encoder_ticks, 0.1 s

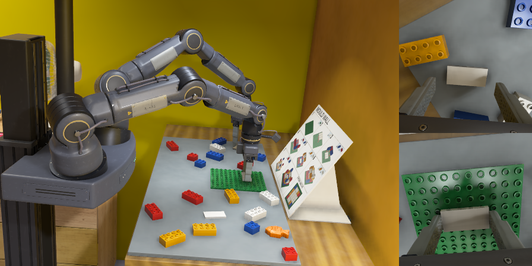R joints -33 87 3 37 -21 68 39, 558 165 42, 0 0 -100, 7 -100 0, 63. L joints 28 52 -8 62 -12 56 -53, 532 505 59, 0 0 -100, -44 -90 0, 80. Torso joints 549. Base. Camera 475 -1299 666, -6 95 -32, 99 9 7
1677,3040,2084,2470,1806,2827,2494,63,2362,2640,1952,2749,1910,2688,1451,80,549,0,0,2048

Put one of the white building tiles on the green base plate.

1679,3046,2083,2465,1806,2825,2492,50,2362,2640,1952,2749,1910,2688,1451,80,549,0,0,2048
